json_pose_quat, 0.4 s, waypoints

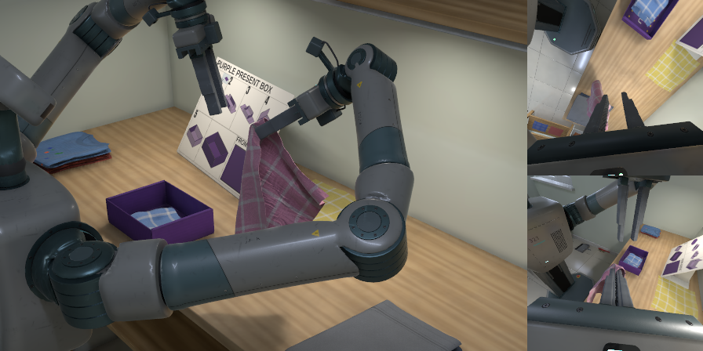R 521 -96 1171, -32 76 -57, 92 38 -2, 2. L 496 23 1197, 15 -19 -97, 77 64 0, 30. Base. Camera -381 -1306 1754, 54 73 -41, 79 -61 -3
{"right": {"position": [0.521, -0.096, 1.171], "rotation": [0.392, -0.497, -0.732, -0.252], "gripper": 0.002}, "left": {"position": [0.496, 0.023, 1.197], "rotation": [0.107, 0.421, 0.899, -0.053], "gripper": 0.030}, "base": [0.000, 0.000, 0.000]}

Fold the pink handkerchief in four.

{"right": {"position": [0.516, -0.101, 1.202], "rotation": [0.284, -0.591, -0.727, -0.207], "gripper": 0.000}, "left": {"position": [0.497, 0.033, 1.192], "rotation": [0.074, 0.366, 0.924, -0.085], "gripper": 0.034}}
